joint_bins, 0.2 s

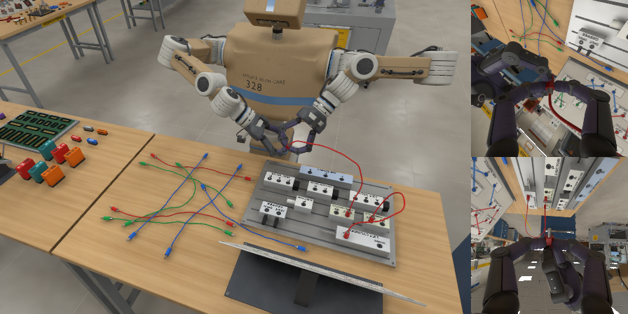R joints 115 3 -111 78 -14 31 11, 418 144 283, -7 79 -60, -100 -8 0, 7, tips 0 -12 130, 0 11 129. L joints 124 50 -99 130 -52 -2 101, 424 140 288, 50 -51 -70, -7 78 -62, 9, tips 0 14 130, 0 -12 130. Torso joints 473. Base. Camera 1088 250 871, -68 -28 -68, -35 94 -4

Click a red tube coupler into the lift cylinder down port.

128 128 128 128 128 128 128 0 128 121 133 128 141 141 128 128 128 128 128 128 128 0 128 127 127 128 130 126 128 128 128 128
